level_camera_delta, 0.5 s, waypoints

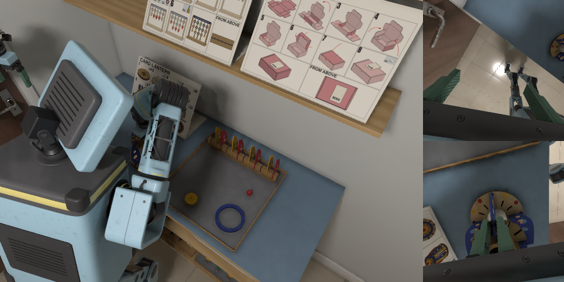R -277 1005 848, 0 100 0, -58 0 -81, 13. L -747 695 889, -1 100 0, 97 1 -26, 110. Base. Camera 1157, 0 76 65, 100 0 0

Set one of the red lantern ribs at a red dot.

R502477500500499500505 L500500500 B500500500
